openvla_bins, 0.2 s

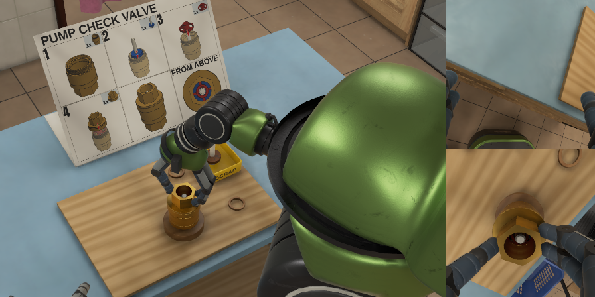R -76 85 1326, -3 70 71, 95 25 -20, 39, tips 0 -29 144, 12 26 147, -12 27 147. L -283 295 1133, -23 16 96, 61 -74 27, 126, tips 0 75 145, 12 -74 147, -12 -74 147. Camera 1128, 4 -70 -71

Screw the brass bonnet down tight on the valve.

128 128 128 129 102 101 91 128 125 128 128 131 128 128 131 128 128 128 128 128 128 128 255 128 128 128 128 128 128 128 128 128
